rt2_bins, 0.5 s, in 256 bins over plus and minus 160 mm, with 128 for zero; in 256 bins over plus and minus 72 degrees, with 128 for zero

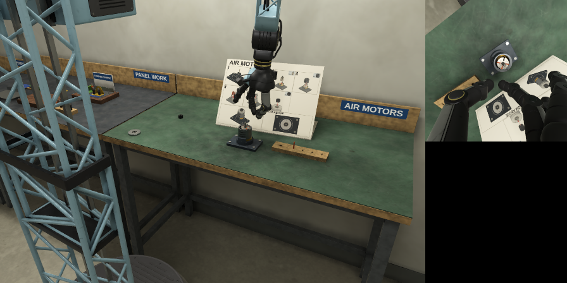R 548 -308 146, 7 10 -99, 54 84 12, 8, tips 0 -16 175, 30 111 168, 0 14 178, -30 112 167. Camera -506 -778 625, 75 47 -47, 53 -85 -2

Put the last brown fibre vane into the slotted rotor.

0 140 48 110 127 128 167 242 128 128 128 128 135 122 128 128 128 128 132 124
